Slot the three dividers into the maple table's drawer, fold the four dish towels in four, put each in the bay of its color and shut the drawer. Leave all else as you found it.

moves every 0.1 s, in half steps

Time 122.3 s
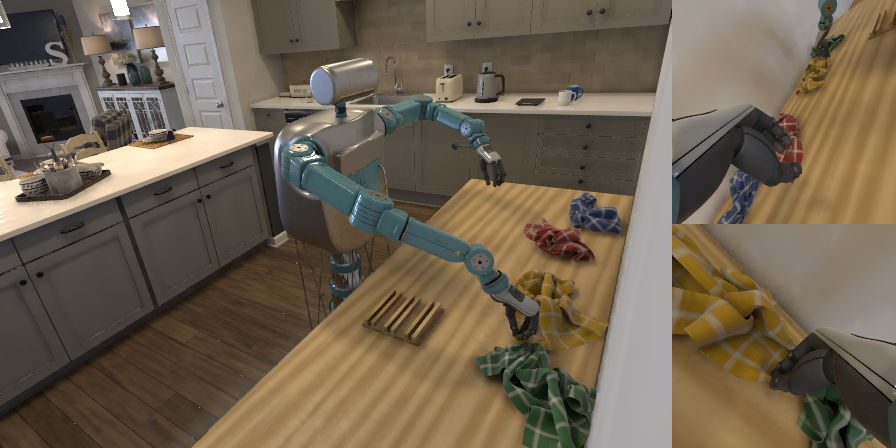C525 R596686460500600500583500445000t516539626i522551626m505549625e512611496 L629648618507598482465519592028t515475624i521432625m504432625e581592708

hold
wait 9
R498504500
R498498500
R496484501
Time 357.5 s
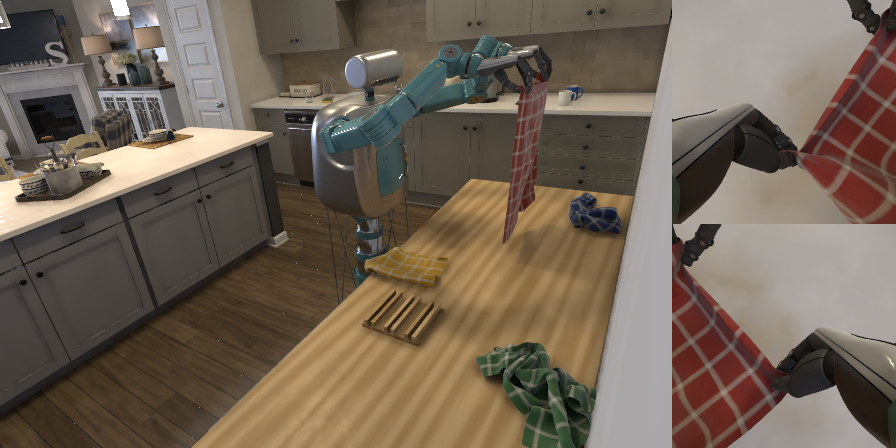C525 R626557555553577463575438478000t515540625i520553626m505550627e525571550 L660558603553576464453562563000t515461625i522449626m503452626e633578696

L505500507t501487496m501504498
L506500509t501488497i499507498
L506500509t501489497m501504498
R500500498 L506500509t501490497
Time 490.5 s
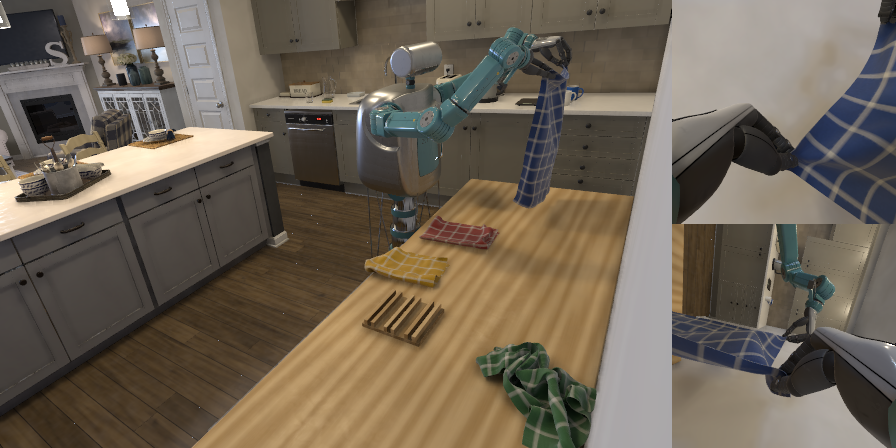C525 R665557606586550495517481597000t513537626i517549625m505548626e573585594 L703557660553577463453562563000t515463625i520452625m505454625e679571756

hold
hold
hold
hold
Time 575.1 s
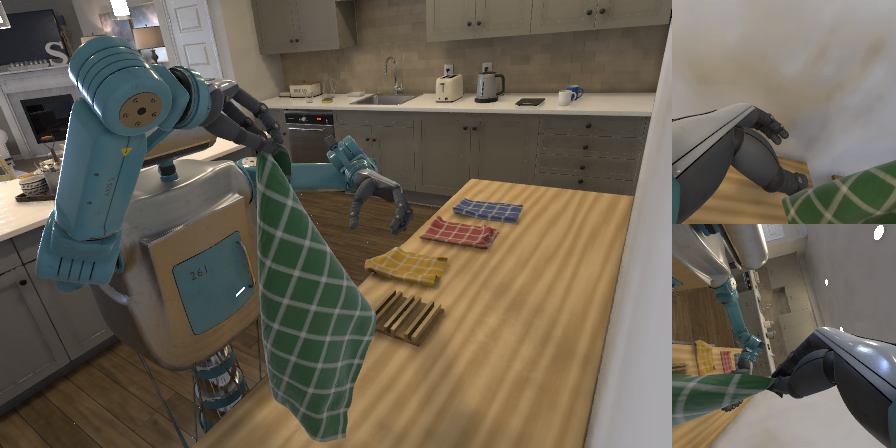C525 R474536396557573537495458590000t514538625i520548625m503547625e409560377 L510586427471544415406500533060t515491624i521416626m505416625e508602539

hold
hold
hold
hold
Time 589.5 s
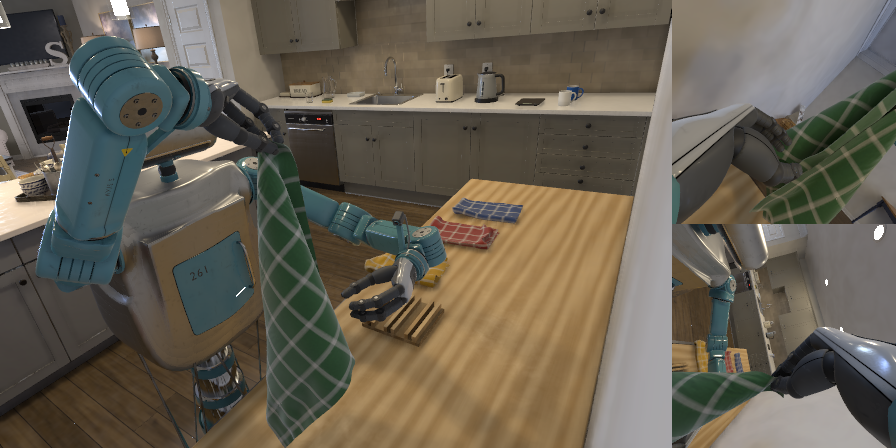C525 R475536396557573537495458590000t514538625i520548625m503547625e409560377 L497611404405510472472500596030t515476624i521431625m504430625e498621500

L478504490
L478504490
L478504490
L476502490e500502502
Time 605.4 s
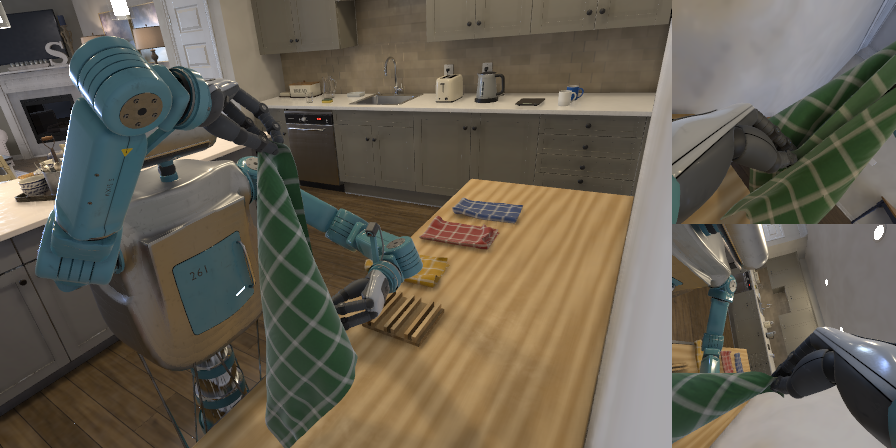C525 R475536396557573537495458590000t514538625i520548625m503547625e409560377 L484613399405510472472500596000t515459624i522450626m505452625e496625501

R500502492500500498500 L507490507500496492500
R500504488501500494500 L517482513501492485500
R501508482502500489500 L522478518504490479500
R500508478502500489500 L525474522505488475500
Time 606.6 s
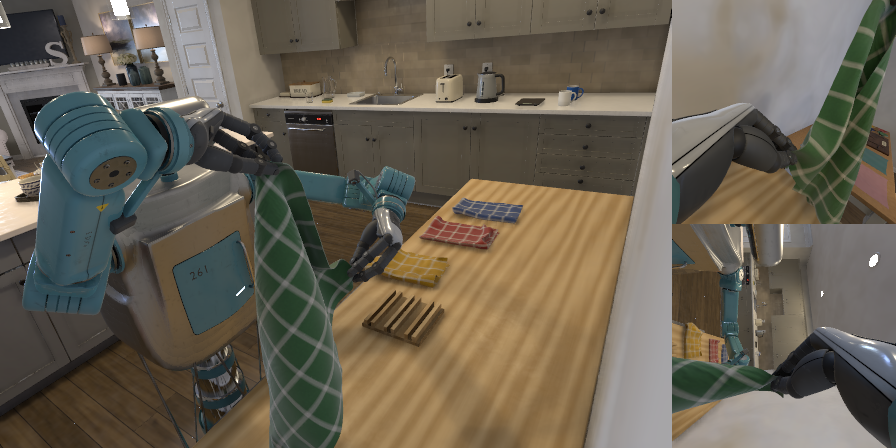C525 R475540383571558539486458590000t514538625i520548625m503547625e406568370 L500600410432556453452513587000t515459625i522450626m505452625e507607518

R502508479502500489500 L524474520505488475500e511456526
R502510479502500487500 L524474520505488475500
R503510481500500488500 L524472520505488475500
R503512481500500490500 L522472518505488475500
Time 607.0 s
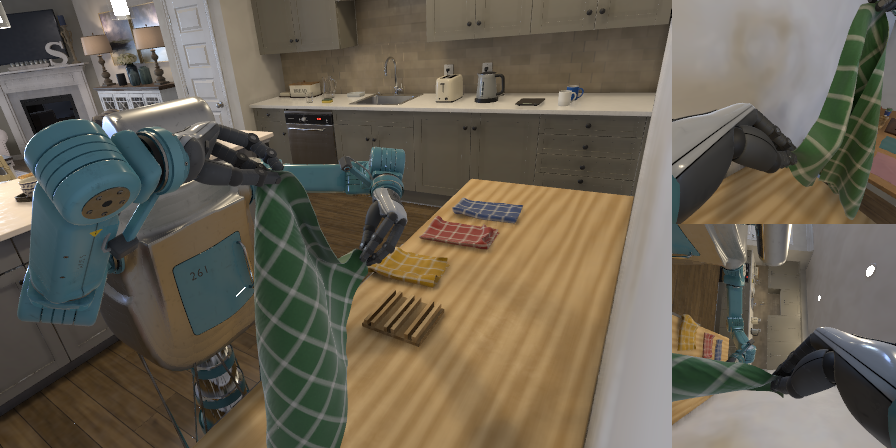C525 R476542379576552539482459589000t514538625i520548625m503547625e404571368 L506594414448570450447520583000t515459625i522450626m505452625e509599523

R503512481502500489500 L519470517503488473500
R503512483502500489500 L519472517503486473500
R505514485500500490500 L519472517505486475500
R505514485500500488500 L519468515505488475500
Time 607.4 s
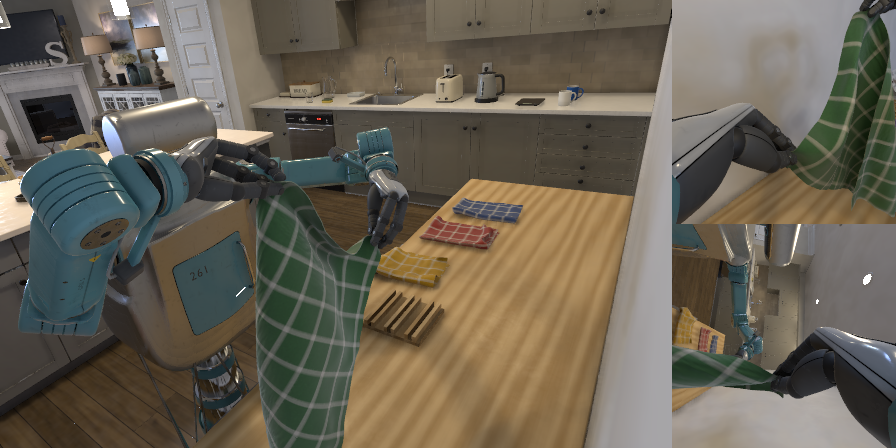C525 R477544376580546540479459589000t514538625i520548625m503547625e404574367 L510589417465578448444527578000t515459625i522450626m505452625e510592527

R505516485502500487500 L519468513505488475500
R507516484502500489500 L519470513505488473500
R508516486502500489500 L519468513505488473500
R508518488502500489500 L517468513503488475500
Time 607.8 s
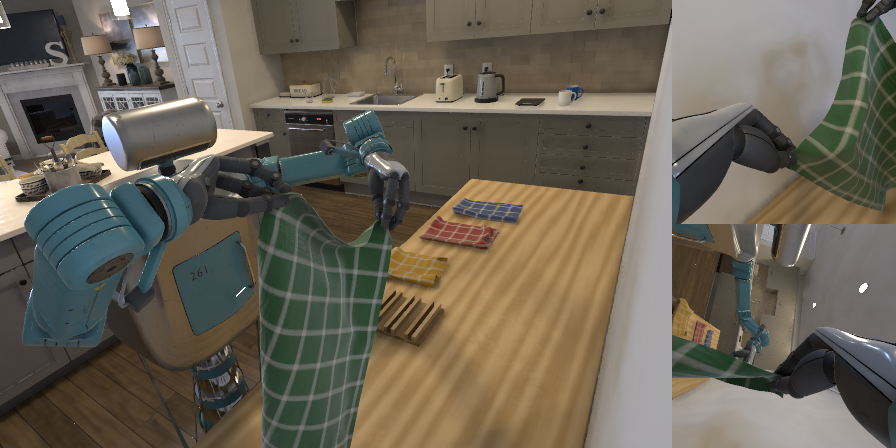C525 R478547373583538540476460588000t514538625i520548625m503547625e404578366 L515583420486585449444536574000t515459625i522450626m505453625e510586528

R508518488500500490500 L516468511503486475500
R508518488500500488500 L516468509505486473500
R508518488502500487500 L514466510505488473500
R510520488502502489500 L514466510505488475500
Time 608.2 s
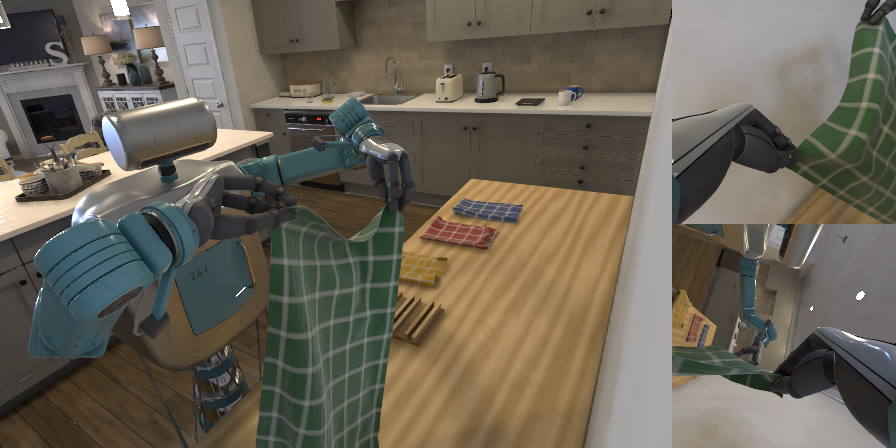C525 R480551370586531540473462588000t514538625i520548625m503547625e404582365 L519576423508587451445545570000t515459625i522450626m505453625e509580528

R510520490502500489500 L514466508505488475500
R510520490500500490500 L514468508503488473500
R511520492500500490500 L516468507503486473500
R511520492502500489500 L516466507505486475500
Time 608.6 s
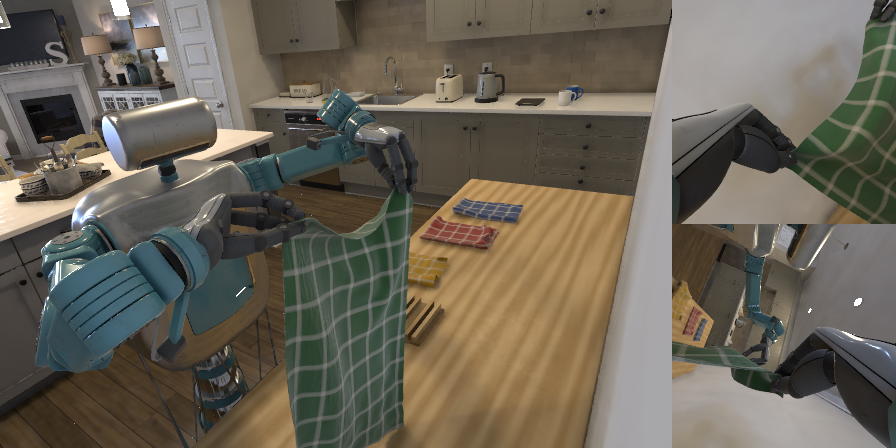C525 R483556368589523540470464588000t514538625i520548625m503547625e405586365 L524568425531584456448554566000t515459625i522450626m505453625e508576527

R510520490502500487500 L513466506505488475500e493472495
R510520490502500487500 L513468506503488475500
R509520494500500490500 L511470506504488477500
R507514495501500494500 L509478506503492483500
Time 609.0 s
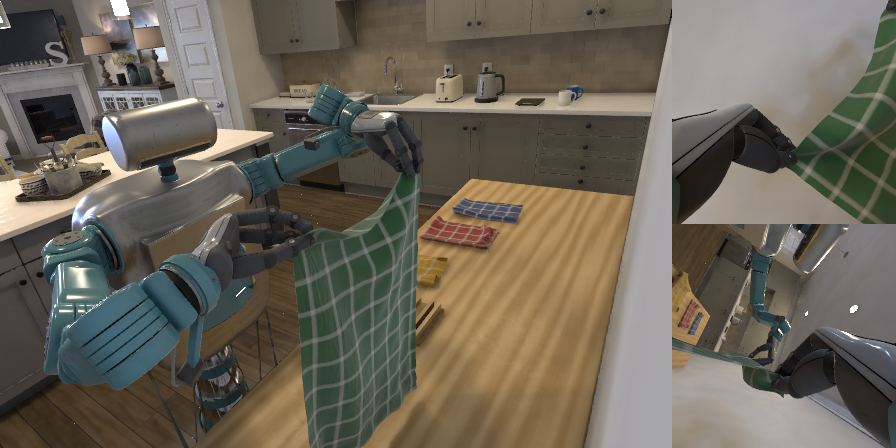C525 R485559366590515540467465588000t514538625i520548625m503547625e406589366 L527561426549578461453561563000t515459625i522450626m505453625e507570525

R505510495501500496500 L507486503502494487500
R504504499500500498500
hold
hold
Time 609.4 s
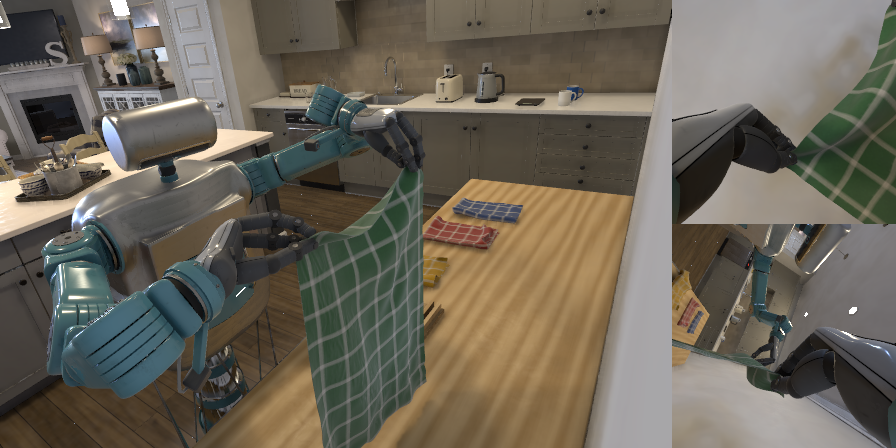C525 R485560366590514540466466588000t514538625i520548625m503547625e406590366 L528560426553576463454563563000t515459625i522450626m505453625e506570525

hold
hold
hold
hold
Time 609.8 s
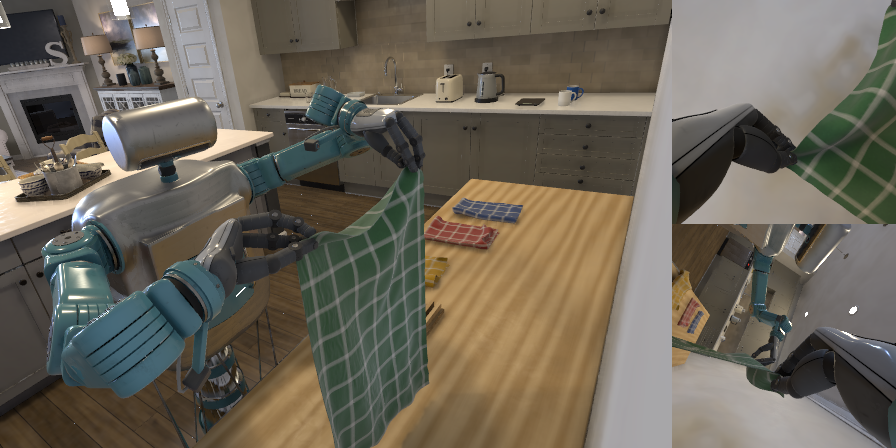C525 R485560366590514540466466588000t514538625i520548625m503547625e406590366 L528560426553576463454563563000t515459625i522450626m505453625e506570525

hold
hold
hold
hold
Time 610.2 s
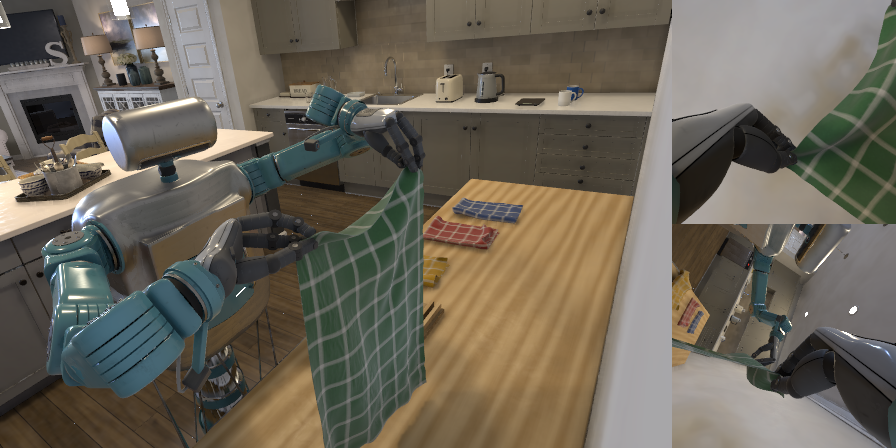C525 R485560366590514540466466588000t514538625i520548625m503547625e406590366 L528560426553576463454563563000t515459625i522450626m505453625e506570525

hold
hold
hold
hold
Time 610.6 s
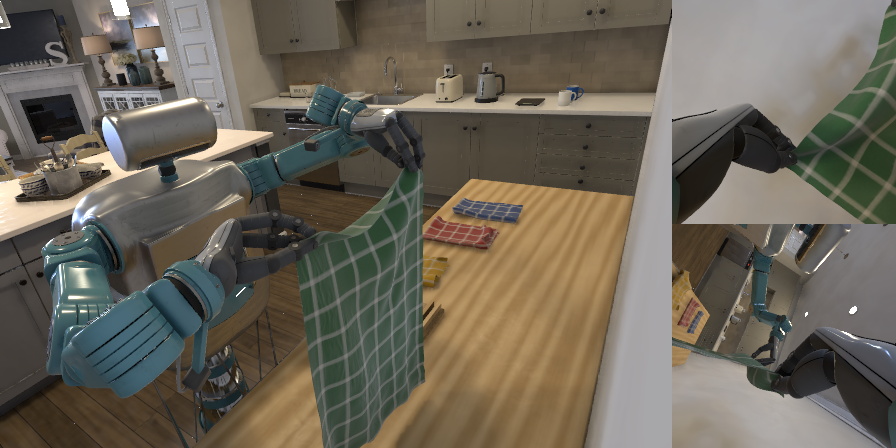C525 R485560366590514540466466588000t514538625i520548625m503547625e406590366 L528560426553576463454563563000t515459625i522450626m505453625e506570525

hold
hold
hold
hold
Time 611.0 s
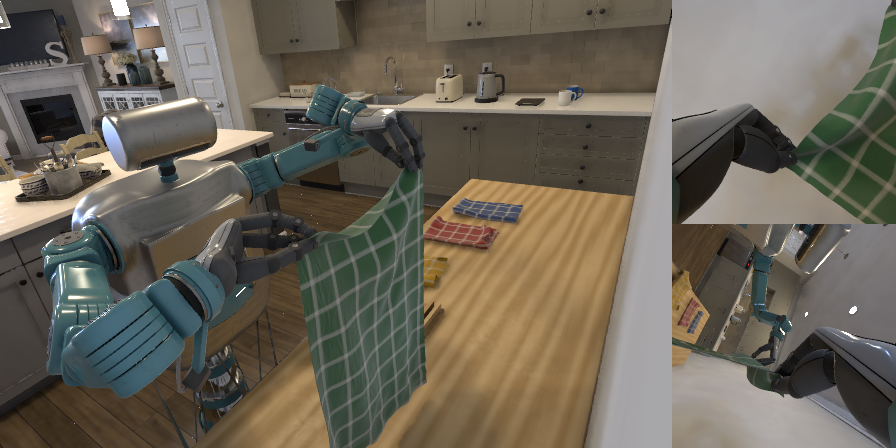C525 R485560366590514540466466588000t514538625i520548625m503547625e406590366 L528560426553576463454563563000t515459625i522450626m505453625e506570525

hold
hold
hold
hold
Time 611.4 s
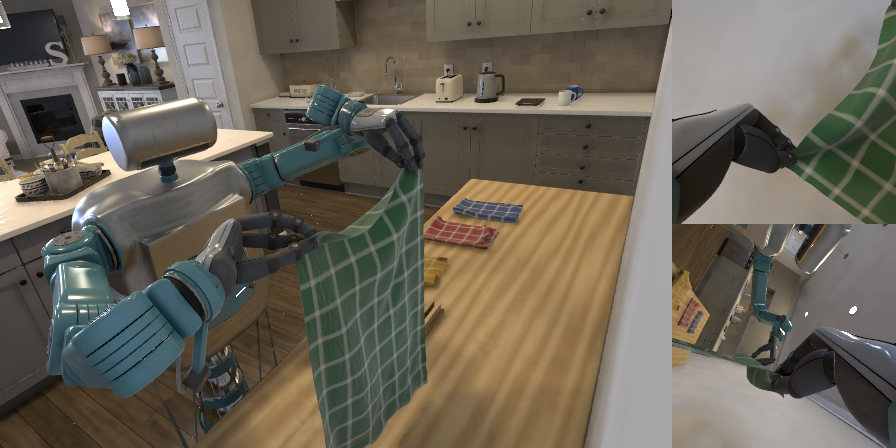C525 R485560366590514540466466588000t514538625i520548625m503547625e406590366 L528560426553576463454563563000t515459625i522450626m505453625e506570525

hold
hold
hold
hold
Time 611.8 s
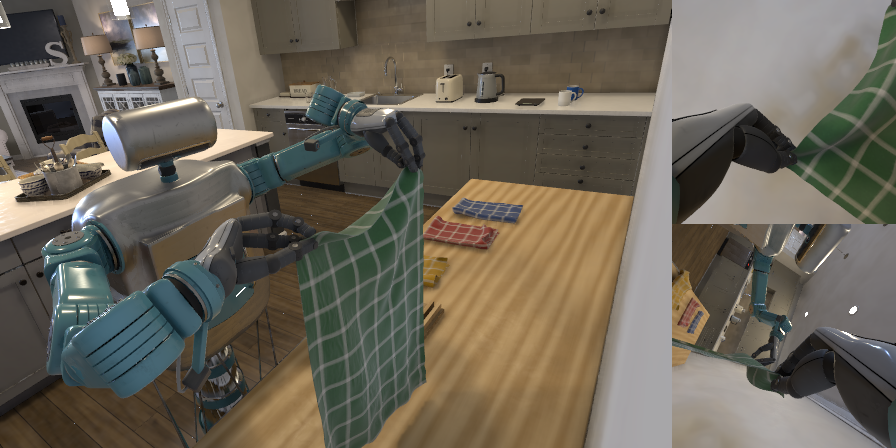C525 R485560366590514540466466588000t514538625i520548625m503547625e406590366 L528560426553576463454563563000t515459625i522450626m505453625e506570525

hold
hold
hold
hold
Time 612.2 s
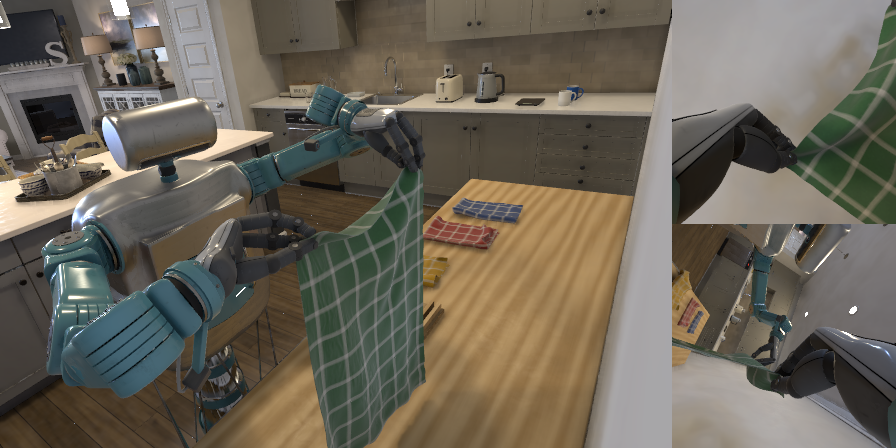C525 R485560366590514540466466588000t514538625i520548625m503547625e406590366 L528560426553576463454563563000t515459625i522450626m505453625e506570525

R496510499502498500500 L499508504
R490522500502494498500 L496522509
R484540503502490498500 L490540514502500502500
R477554508502488498500 L481554518505502505500
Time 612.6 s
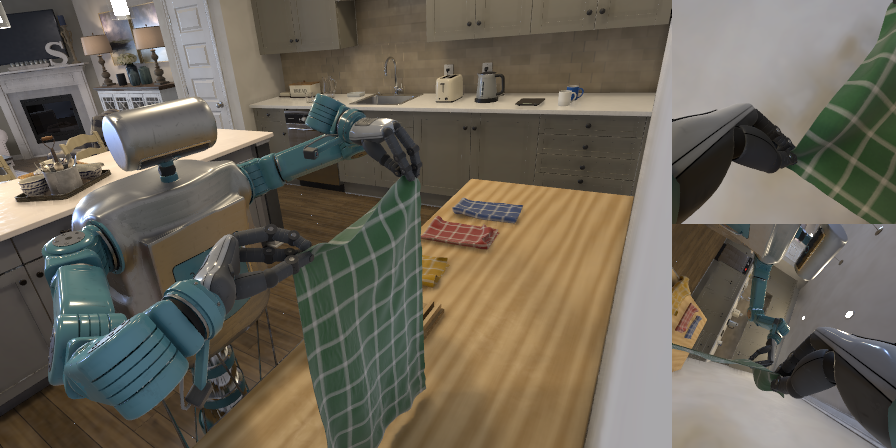C525 R483566366588513545462465585000t514538625i520547625m503547625e406594366 L527566429552577463453562564000t515459625i522450626m505453625e507572527

R468560516504486497500e474562491 L474560523507502507500
R465562521504488499500 L468560524508502511500
R462562524502488500500 L464558525510504512500
R460560524502488498500 L464558527512506512500e500510522
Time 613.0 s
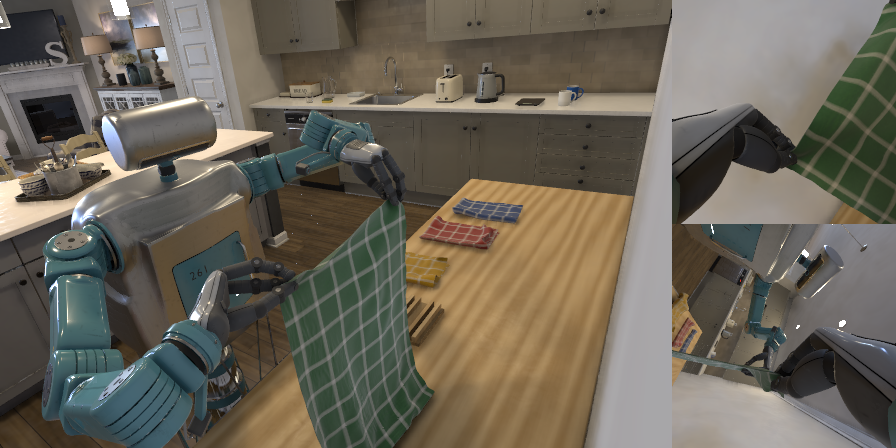C525 R476578371585511551455464582000t514538625i520547625m503547625e399608364 L520577433546582466451555568000t515459625i522450626m505453625e508577532

R460556526502490498500 L462554528514506512500e499502525
R457554529502490500500 L459552528515506513500e500506520
R455552531502492502500 L455550529515508515500e499510518
R453550531502494500500 L455548531517510517500e502510520
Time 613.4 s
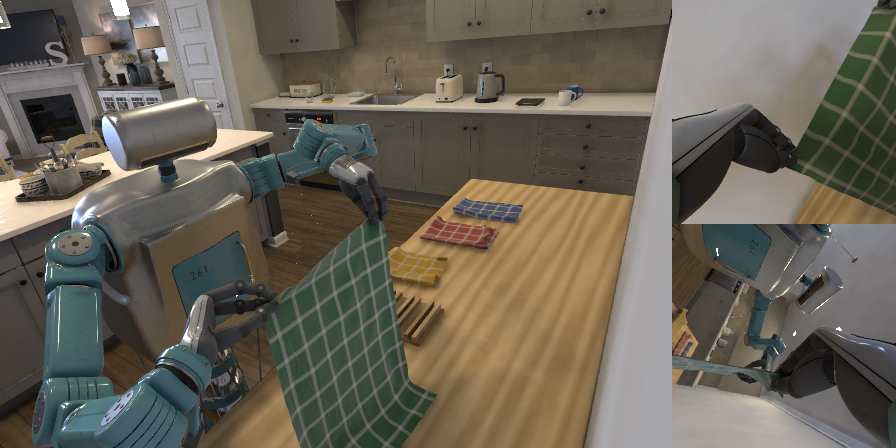C525 R466591378582510557450463578000t514538625i520547625m503547625e390621365 L510590441536590474450542576000t515459624i522450626m505453625e508578537

R451548534502494500500 L453546533517512517500e499506518
R449546534504494501500 L453544533518512519500e499504518
R449544534505498505500 L453544533518512519500
R449544534503500507500 L453542533517512517500
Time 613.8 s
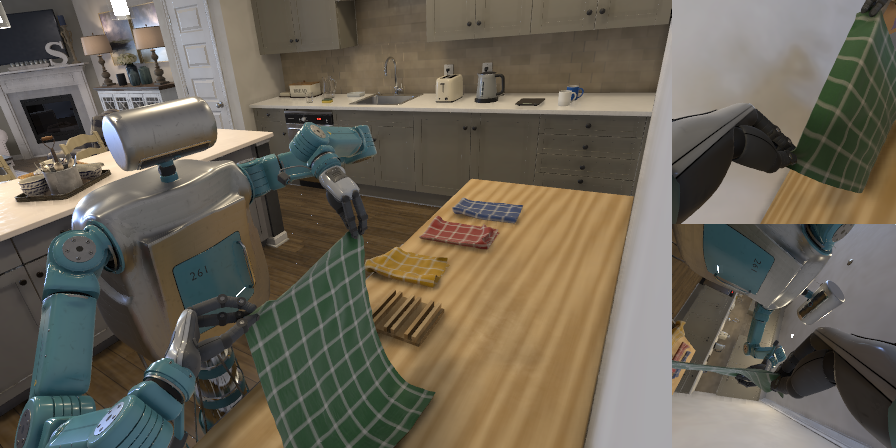C525 R457599384580509559449460576000t514538625i520547625m503547625e378632367 L501599447523596482453527584000t515459624i522450626m505452625e508580541

R448542536504502509500 L451540534517514517500
R448542536506502511500e421526515 L451542534517514517500
R451542534507504515500 L455544531516514517500
R455544531507506517500 L459544528513514516500
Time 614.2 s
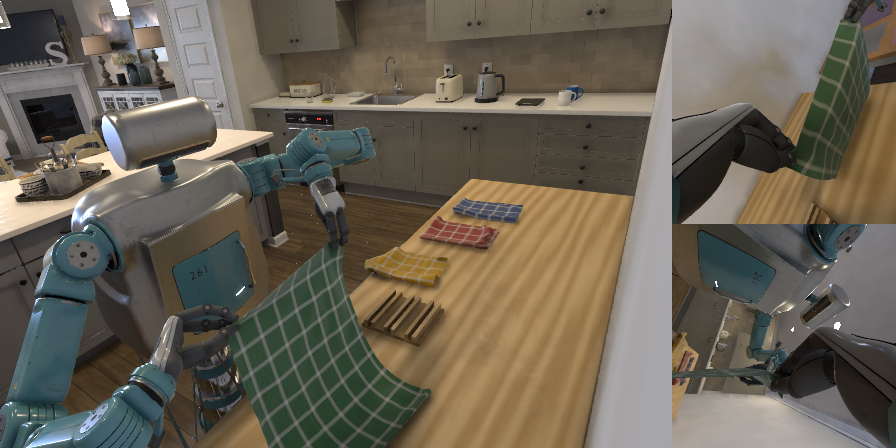C525 R446609392581514557455453576000t514538625i520547625m503547625e361638370 L490608455510599492459511591000t515459624i522449626m505452626e507582544

R462546528508510521500 L464546525511512514500
R468546524509512525500e440522530 L469548520510512512500
R473546519509512527500e447520531 L477550517508510511500
R479546516509512527500 L482550514506510509500
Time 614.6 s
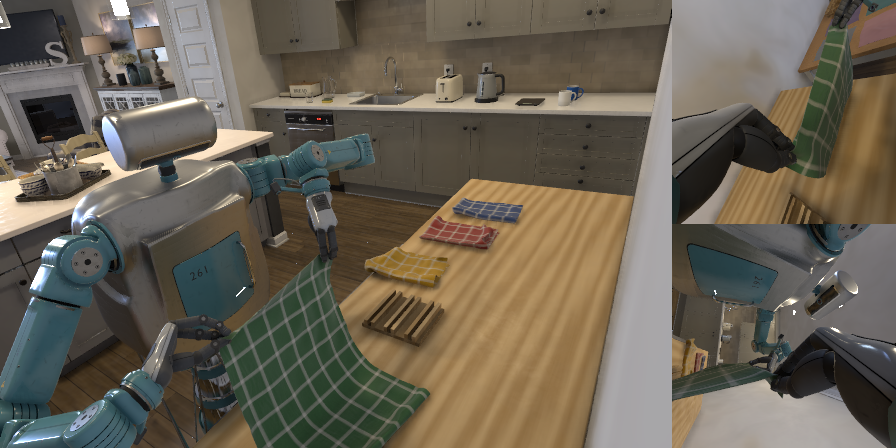C525 R438620398582526550473440575000t514538625i520547625m503547625e347642376 L483620460500600499467501595000t515458624i522449626m505452626e507587547

R488546510507512527500 L489548508505508505500
R497544507505512526500 L497546505503504504500
R502534502504510520500 L500536500502502502500
R500522500502506512500 L500524500502502502500
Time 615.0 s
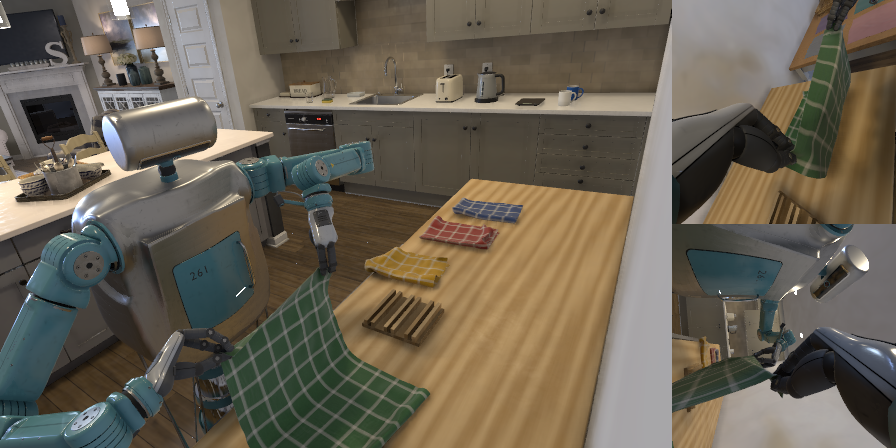C525 R438629399581537545489434574000t514538625i520547625m503547625e340642379 L482629461498600502471498596000t515458624i522449626m505452626e507592549

R500510500501504506500 L500510500
hold
hold
hold
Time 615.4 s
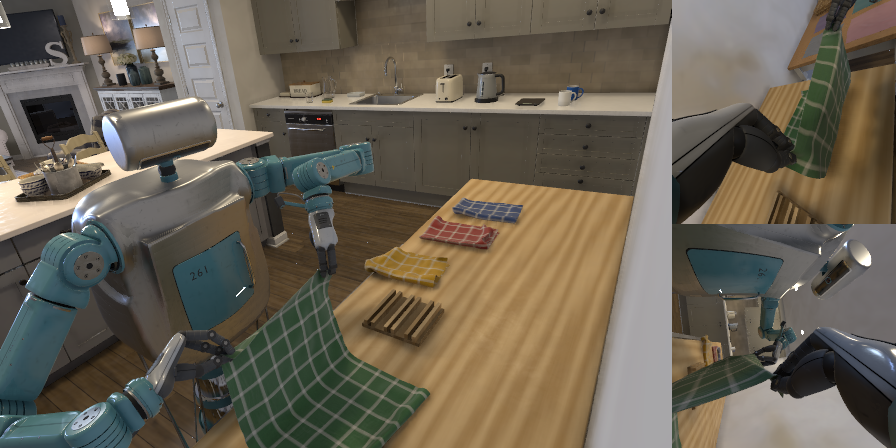C525 R438630399581539544491434574000t514538625i520547625m503547625e339642379 L482629461498600502471497596000t515458624i522449626m505452626e507592549

hold
hold
R498494498500498498500 L500494500
R498484498499498496500 L500484500e500486502
R498472498497496493500 L500470500498498498500e500480500
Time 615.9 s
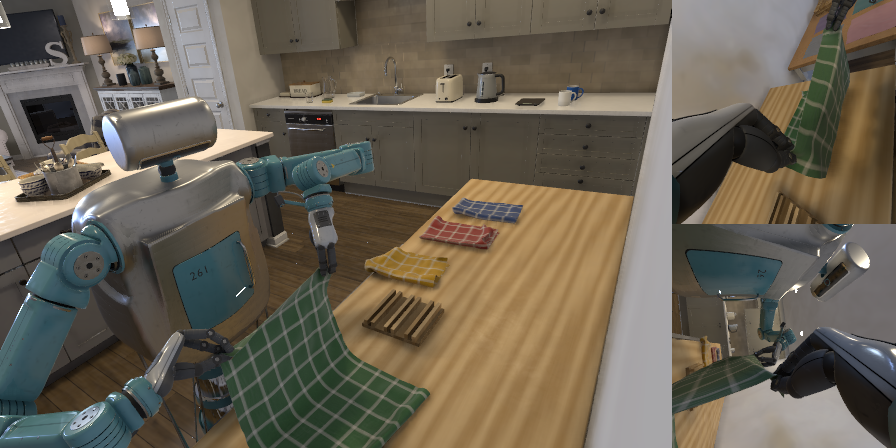C525 R437628399581538545489434574000t514538625i520547625m503547625e339642379 L482628461498600502471497596000t515458624i522449626m505452626e507591549

R498460498496494489500e512492488 L498458500e500476498
R498454498497494484500e516492487 L498452502500498498500
R498450498497492484500 L500448502500498498500
R498450498495492485500 L498448502500498498500
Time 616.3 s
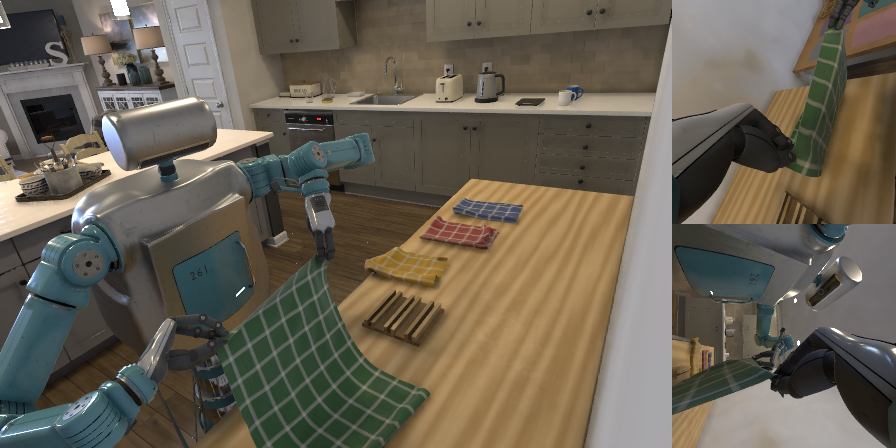C525 R437619399582531548479438576000t514538625i520547625m503547625e342640376 L482618461499600501469499595000t515458624i522449626m505452626e507586548

R498448498495492485500 L498446500498498498500
R498448498497492484500 L498446500497498496500
R498448498497492484500 L498448500
R498450498497492484500 L498448502499498496500
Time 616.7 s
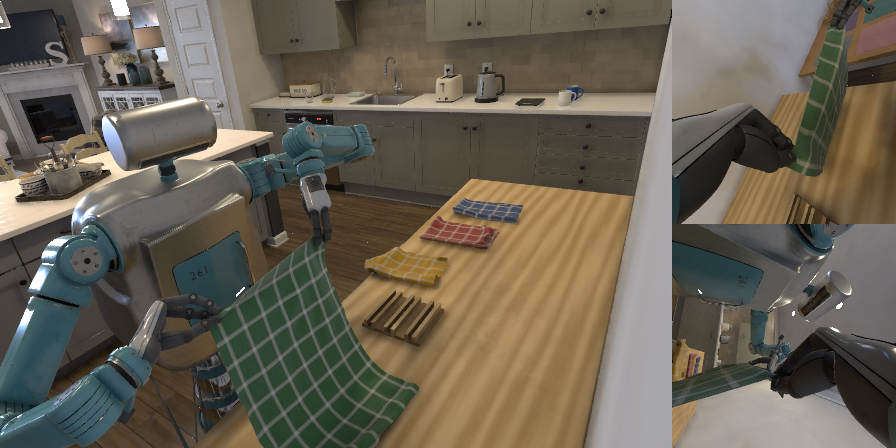C525 R437608399582524551469443576000t514538625i520547625m503547625e348639374 L481608461501600499468501595000t515458624i522449626m504452626e507580546

R500450498495492487500e539504493 L498448502
R500450500495492487500e541502492 L498450502497500496500
R500454500497494486500 L500454500
R498468500498496490500 L500464500498500498500
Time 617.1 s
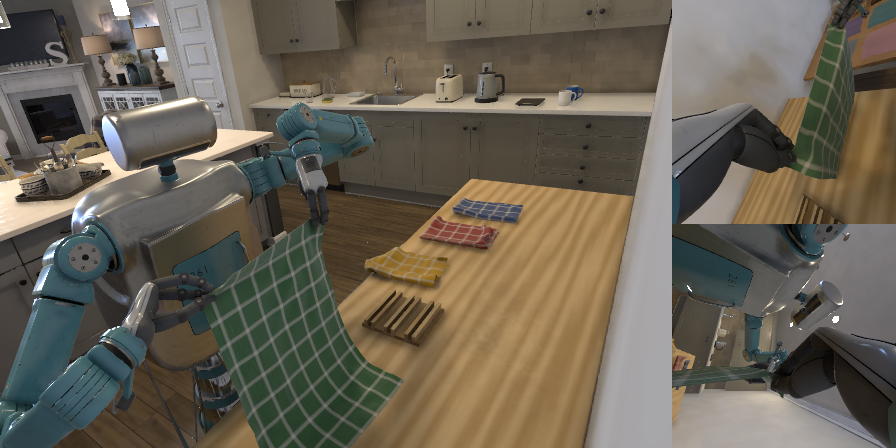C525 R437596399581516556459449576000t514538625i520547625m503547625e356639371 L481596462503600498467503594000t515458624i522449626m505452626e506575545

R498480498499496494500 L498478500500500498500
R500490498 L498490500
R500496500
hold
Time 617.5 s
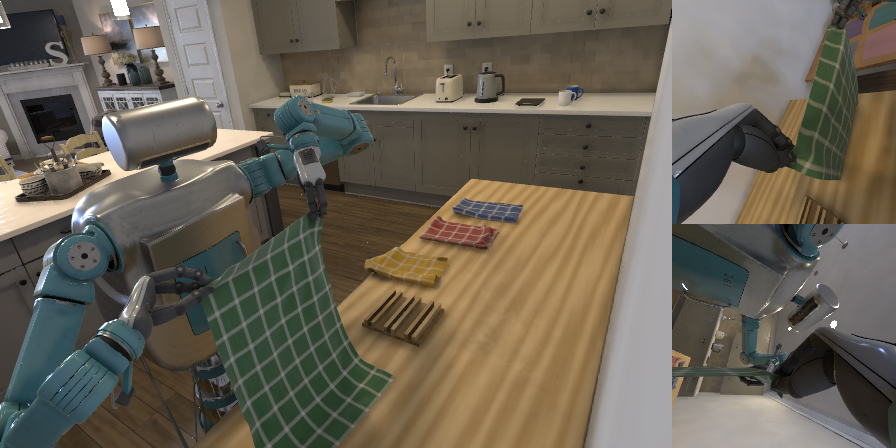C525 R436594399581515557456451575000t514538625i520547624m503547625e358638371 L481593461504600497467504594000t515458624i522449626m505452626e506573544

hold
hold
hold
hold
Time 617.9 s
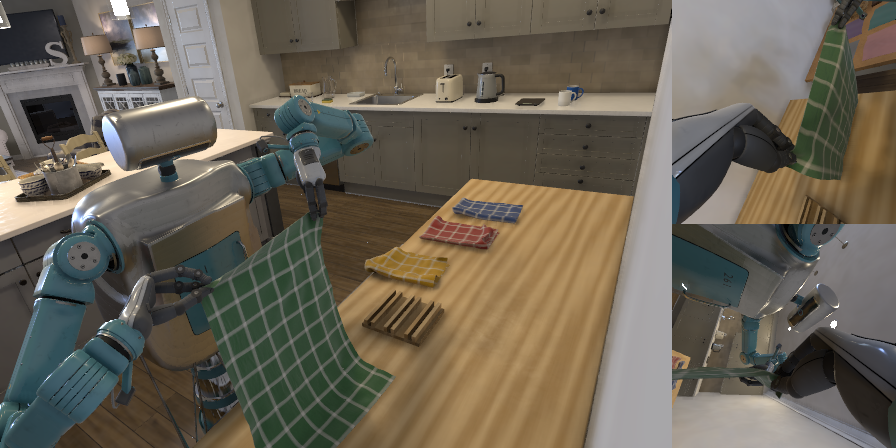C525 R436594399581515557456451575000t514538625i520547624m503547625e358638371 L481593461504600497467504594000t515458624i522449626m504452626e506573544

hold
hold
hold
hold
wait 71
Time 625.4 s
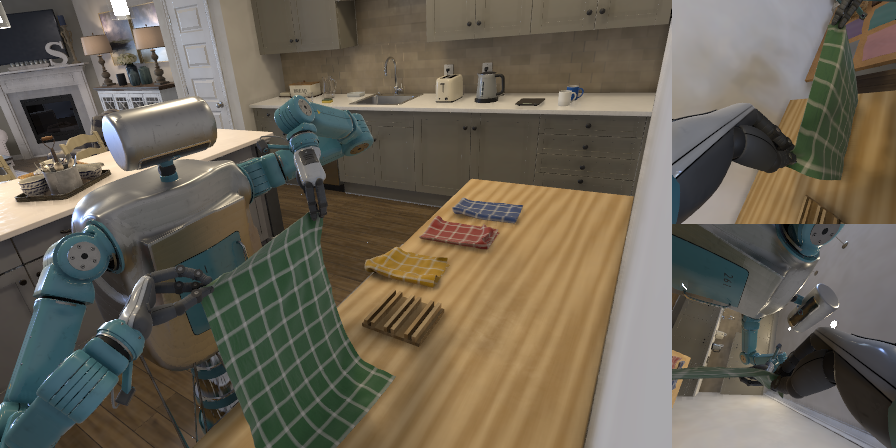C525 R436594399581515557456451575000t514538625i520547624m503547625e358638371 L481593461504600497467504594000t515458624i522449626m505452626e506574544

R496508501500502502500 L498508502500500502500
R492518501501502506500 L494518503503502506500
R487532505504504509500 L489534504508502511500
R483546507505506513500 L484548503511502514500e504516501
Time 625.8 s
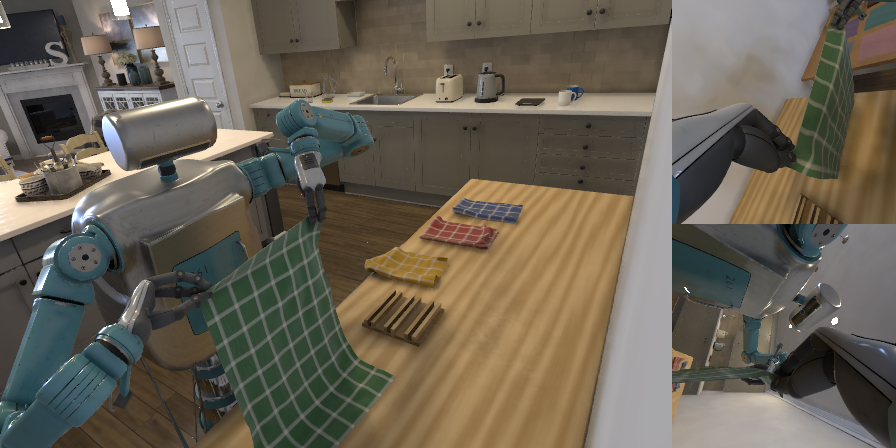C525 R435596399581516556458449575000t514538625i520547624m503547625e354640372 L480596462501600499468501595000t515458624i522449626m504452626e506575544

R481554508505508517500 L482556503511504516500e504520499
R479558508506508519500 L483558505512504518500e507528503
R480558510506508521500 L483560507512504518500e505530503
R481558510506510523500 L483562507511504516500e504530501
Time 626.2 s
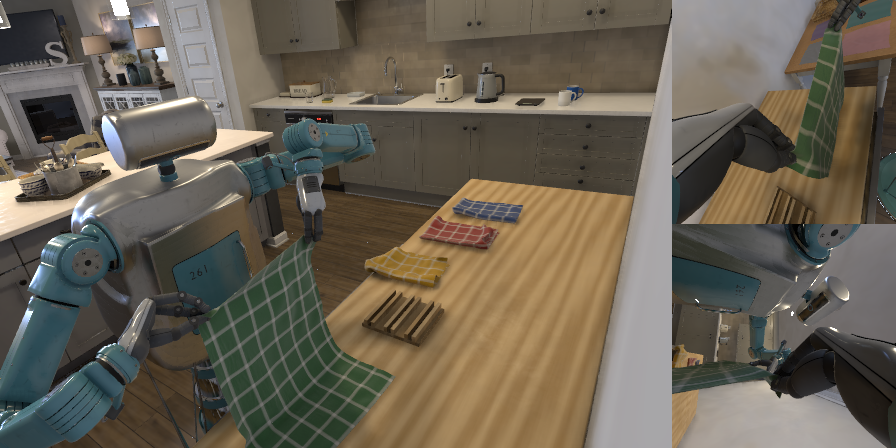C525 R431610401582526552472440575000t514538625i520547625m503547625e343643379 L475609464487599509471488595000t515458624i522449626m504452626e507581544

R481558510506510523500 L485560507509504515500
R481558510506510523500e448496526 L485562509509504515500
R484554511507510525500 L487560509509504513500
R488552510505510526500 L487554509506504511500
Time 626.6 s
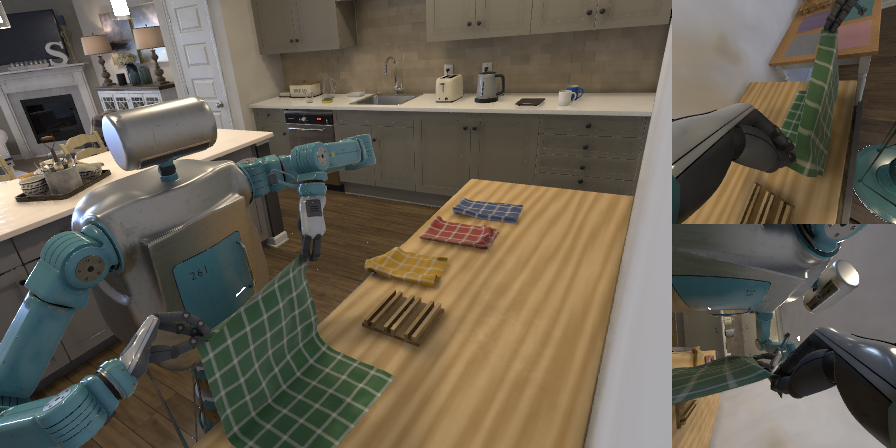C525 R427623403580537547489433573000t514538625i520547625m503547625e332642384 L472622465478596516476479595000t515458624i522449626m504451626e508587545

R489540506504508520500 L491542508503504507500
R493524503502504512500 L495526505503502506500
R496510503501502506500 L498512502
R500504500
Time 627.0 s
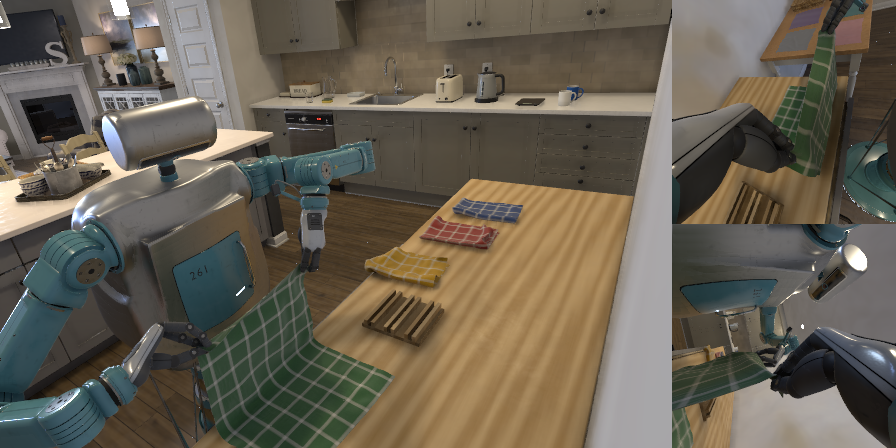C525 R425629405578544545498430572000t514538625i520547625m503547625e328642387 L470629467473595519478475594000t515458624i522449626m504451626e508591546

hold
hold
hold
L500500500
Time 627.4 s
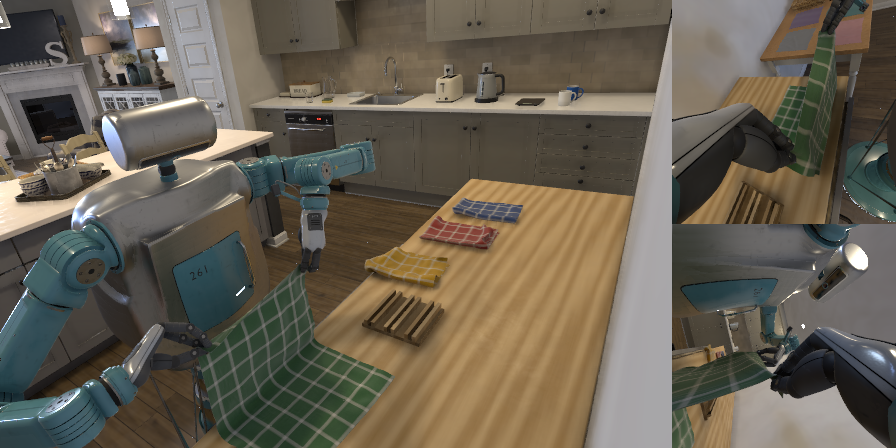C525 R426629405578544544499430572000t514538625i520547625m503547625e328642387 L470629467473595519478475594000t515458624i522449626m504451626e508591546

hold
hold
hold
hold
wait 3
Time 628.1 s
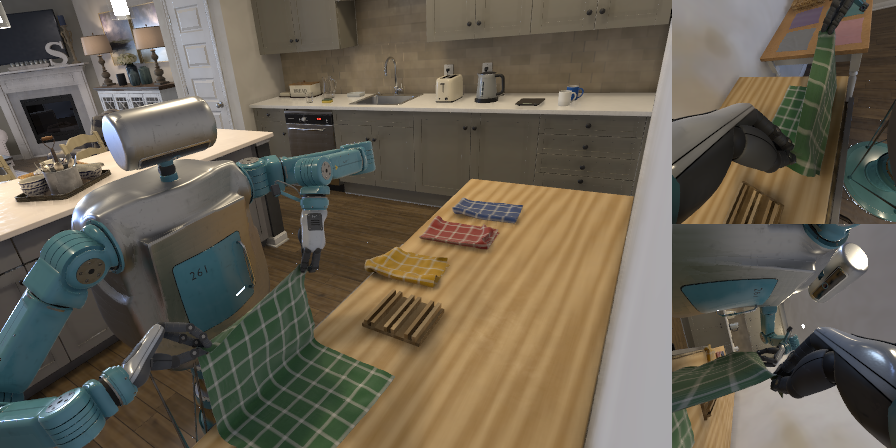C525 R426629405578544544499430572000t514538625i520547625m503547625e328642387 L470629467474595519478475594000t515458624i522449626m504451626e508591546

R502504498501502504500 L506504497500500498500
R506508497501506508500 L514510489
R513518493501510516500 L525520481499498496500
R520526488502512520500m502494496 L534528473499496492500
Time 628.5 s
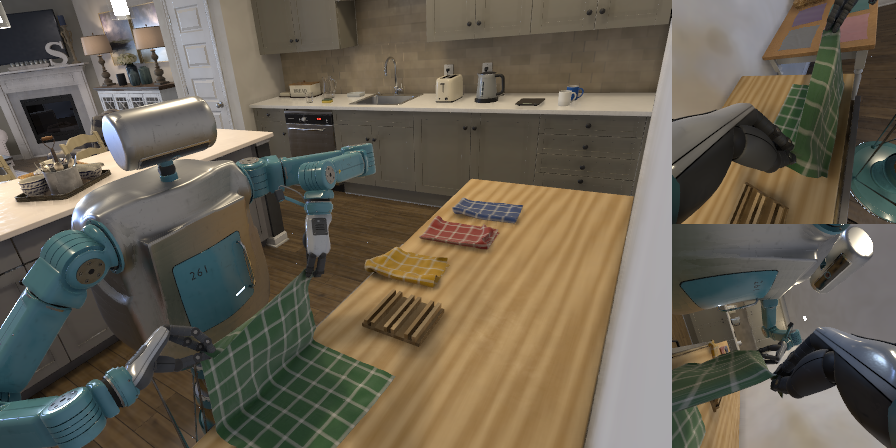C525 R428632403576550541508430571000t514538625i520547625m503547625e327641387 L474632464476595518477476594000t515458624i522449626m504451626e508592545

R529532482502512522500e504484479 L539536468499494492500
R534538477502510522500e513484473 L541542468499492492500
R536540475502510520500e521490474 L543544467499490492500
R538542474501510518500e526496477 L541544468499490492500
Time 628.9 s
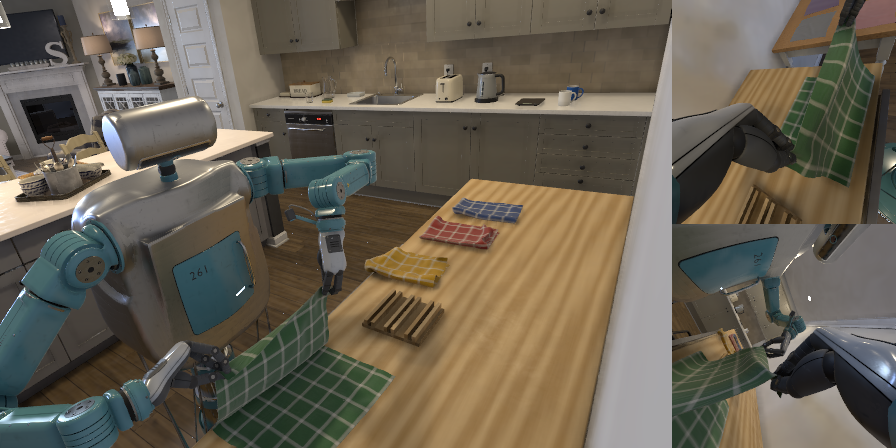C525 R435641398571561537524431568000t514538625i520547625m504548625e330638381 L483641456480597516469478593000t515458624i522449626m504451626e509596541

R540544474501508518500 L541546470499490492500
R540546474501506518500 L539548470499488494500
R539546472499504518500 L537550471499488496500
R538548472499504518500 L535550471499490496500
